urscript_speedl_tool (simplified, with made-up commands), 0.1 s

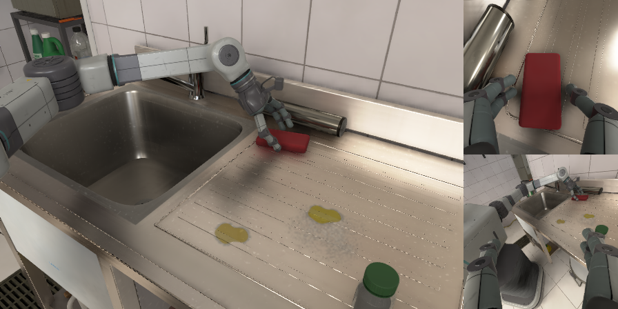R 40 205 79, -38 38 85, 92 23 31, 126, tips 0 -75 146, 12 74 147, -12 74 147. L 118 449 766, 57 81 -13, -33 9 -94, 79, tips 0 49 145, 12 -47 146, -12 -47 146. Camera 1331, 0 55 83, 100 1 0

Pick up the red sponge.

right: speedl(in_tool([0.000, 0.000, 0.000, 0.00, 0.00, 0.00]), a=5)
right: rq_move(0)
right: set_thumb([0.000, 0.000, 0.000])
right: set_index([0.000, 0.000, 0.000])
right: set_middle([0.000, 0.000, 0.000])
left: speedl(in_tool([0.000, 0.000, 0.000, 0.00, 0.00, 0.00]), a=5)
left: rq_move(95)
left: set_thumb([0.000, 0.000, 0.000])
left: set_index([0.000, 0.000, 0.000])
left: set_middle([0.000, 0.000, 0.000])
